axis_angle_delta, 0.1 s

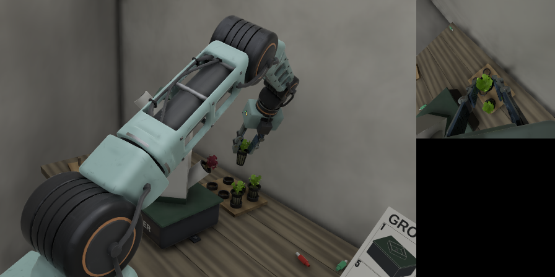R 759 -28 178, 36 34 -87, 53 -84 -11, 39. Base. Camera -274 -248 653, 87 29 -40, 34 -94 7

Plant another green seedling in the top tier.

position: -1.7 0.0 5.8; rotation: 0.79 0.48 -0.38 8.1; gripper: 3.8
base: 0.0 0.0 0.0
